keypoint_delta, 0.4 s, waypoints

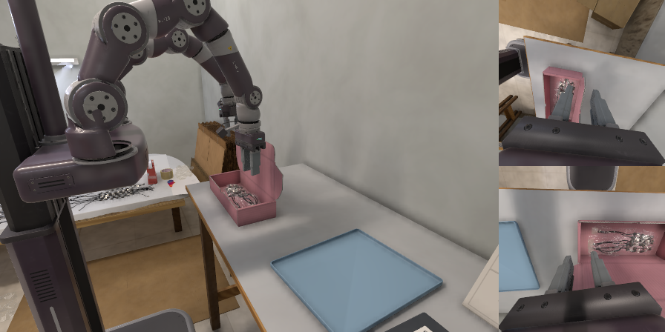R -6 311 833, 0 100 3, -57 -2 82, 34. L -80 285 1214, 5 99 -14, 92 1 40, 34. Base. Camera 503, -1 34 94, 100 3 0

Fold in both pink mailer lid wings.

R532491488516500529482498492 L500499499499501502499501502 B500500500
